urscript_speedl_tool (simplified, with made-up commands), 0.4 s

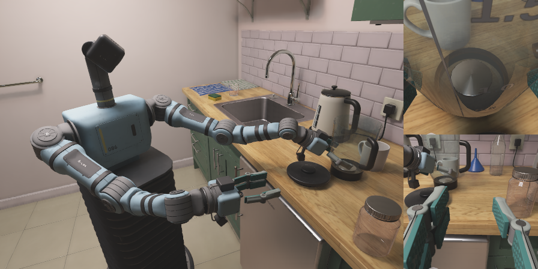R 139 394 490, 94 7 32, 32 0 -95, 50. L 474 476 731, 85 51 -8, -9 0 -100, 119. Camera 545, -3 43 90, 100 7 0

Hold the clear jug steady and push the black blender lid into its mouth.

right: speedl(in_tool([0.000, 0.000, 0.000, 0.00, 0.00, 0.00]), a=5)
right: rq_move(148)
left: speedl(in_tool([-0.009, 0.161, -0.016, -0.57, -0.02, 0.34]), a=5)
left: rq_move(19)
